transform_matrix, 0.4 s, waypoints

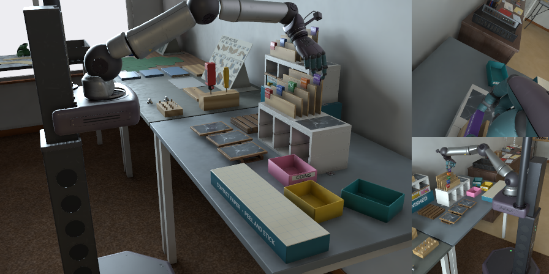R 765 -132 293, 24 1 -97, 0 -100 -1, 20, tips 15 23 125, 15 71 125, 6 45 63, -10 43 56, -22 42 51. Base. Camera -104 -1332 630, 33 87 -36, 93 -36 -3
matrix: 0.970 -0.003 0.244 0.765 -0.004 -1.000 0.005 -0.132 0.244 -0.006 -0.970 0.293; gripper: 0.020; thumb: 0.015 0.023 0.125; index: 0.015 0.071 0.125; middle: 0.006 0.045 0.063; ring: -0.010 0.043 0.056; little: -0.022 0.042 0.051
base: 0.000 0.000 0.000

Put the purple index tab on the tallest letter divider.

matrix: 0.970 -0.003 0.243 0.764 -0.004 -1.000 0.005 -0.132 0.243 -0.006 -0.970 0.293; gripper: 0.022; thumb: 0.015 0.020 0.125; index: 0.015 0.073 0.125; ring: -0.010 0.044 0.056
